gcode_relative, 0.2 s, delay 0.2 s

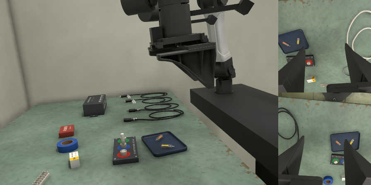R 257 -105 205, -5 -2 -100, 2 100 -2, 75. L 296 151 206, -5 -3 -100, -2 100 -3, 75. Camera 449 611 290, -5 -98 -21, -99 7 -9

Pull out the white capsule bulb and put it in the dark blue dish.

T1 G91 G1 X6.8 Y2.0 Z-4.2 A0.5 B-1.4 C1.5 S61.0
T2 G91 G1 X-0.1 Y4.5 Z-1.1 A0.1 B0.2 C-0.2 S75.0
